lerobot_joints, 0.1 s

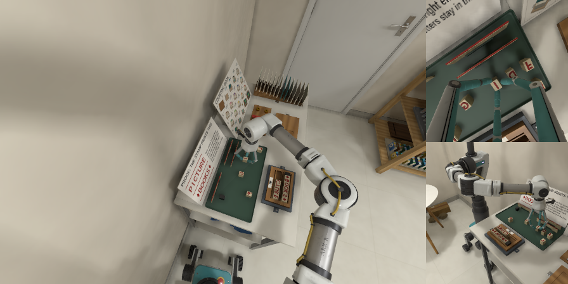R joints 109 23 -105 67 -81 81 -67, 691 -70 35, 6 -1 -100, 34 -94 3, 25, tips 0 -20 199, 14 8 198, -17 11 200. Torso joints 226. Camera 189 9 935, 53 11 -84, 20 -98 0
{"j1.pos": 108.8, "j2.pos": 23.4, "j3.pos": -104.6, "j4.pos": 67.3, "j5.pos": -81.0, "j6.pos": 81.5, "j7.pos": -67.2, "grip.pos": 14, "thumb_x.pos": 0.0, "thumb_y.pos": -20.4, "thumb_z.pos": 199.3, "index_x.pos": 14.1, "index_y.pos": 8.5, "index_z.pos": 198.3, "middle_x.pos": -16.7, "middle_y.pos": 10.7, "middle_z.pos": 199.6, "t1.pos": 226.3}

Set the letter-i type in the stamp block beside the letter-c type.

{"j1.pos": 110.3, "j2.pos": 23.6, "j3.pos": -104.0, "j4.pos": 67.2, "j5.pos": -80.2, "j6.pos": 83.1, "j7.pos": -67.5, "grip.pos": 6, "thumb_x.pos": 0.0, "thumb_y.pos": -17.2, "thumb_z.pos": 198.8, "index_x.pos": 14.6, "index_y.pos": 9.0, "index_z.pos": 198.5, "middle_x.pos": -14.2, "middle_y.pos": 6.2, "middle_z.pos": 197.6, "t1.pos": 226.4}
